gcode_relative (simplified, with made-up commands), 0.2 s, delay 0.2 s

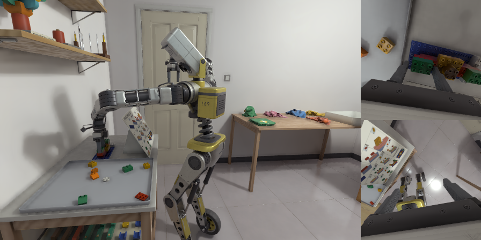R 345 -205 466, 0 0 -100, 0 -100 0, 110. L 483 366 62, 0 0 -100, 66 -75 0, 60. Base. Camera -448 936 503, 52 -82 -25, -84 -54 1

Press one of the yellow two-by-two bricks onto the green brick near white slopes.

T2 G91 G1 X-0.1 Y0.6 Z9.5 A0.0 B0.0 C-0.3 S60.4
